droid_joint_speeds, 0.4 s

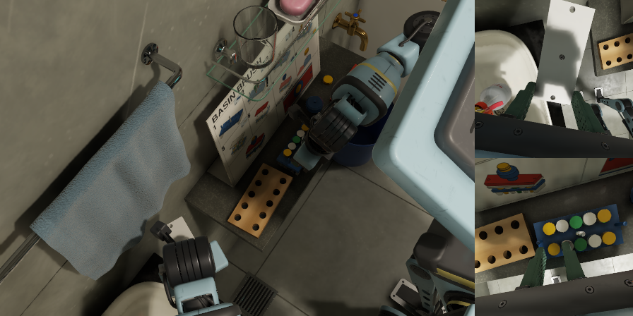R joints 106 19 -87 105 59 -90 86, 504 -26 38, 31 0 -95, -1 -100 0, 27. L joints 122 66 -82 107 92 -91 16, 506 355 174, 15 -7 -99, -42 -91 0, 57. Torso joints 378. Base. Camera 276 448 1101, 30 -33 -90, -82 -58 -6

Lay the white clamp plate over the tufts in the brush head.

[0.15, 0.33, 0.08, 0.22, 0.25, 0.07, -0.54, 0.36, -0.12, -0.30, -0.04, 0.13, -0.02, 0.05, -0.07, 0.57, 0.001, 0.000, 0.000, 0.000]
